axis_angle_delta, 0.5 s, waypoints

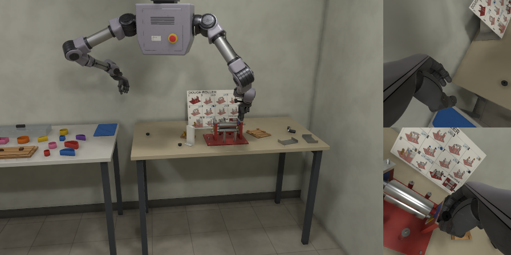R 298 -435 164, 2 0 -100, 98 20 2, 18, tips 15 29 124, 22 62 125, 5 63 124, -12 43 56, -28 40 51. L 318 385 311, 1 0 -100, -94 34 0, 31, tips 15 -24 124, 23 -70 125, 5 -70 125, -13 -70 121, -33 -71 109. Base. Camera -1744 -383 822, 93 13 -34, 14 -99 0

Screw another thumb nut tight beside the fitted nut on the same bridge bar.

right position: 0.3 0.0 -0.1; rotation: -0.01 0.00 -1.00 52.0; gripper: 0.3; thumb: 0.2 1.7 -0.5; index: -0.1 -1.0 -0.3; middle: 0.0 -0.8 -0.3; ring: 0.0 -0.1 0.1; little: 0.0 -0.1 0.1
left position: 0.0 0.0 0.0; gripper: 3.1; thumb: 0.0 0.0 0.0; index: 0.0 0.0 0.0; middle: 0.0 0.0 0.0; ring: 0.0 0.0 0.0; little: 0.0 0.0 0.0
base: 0.0 0.0 0.0
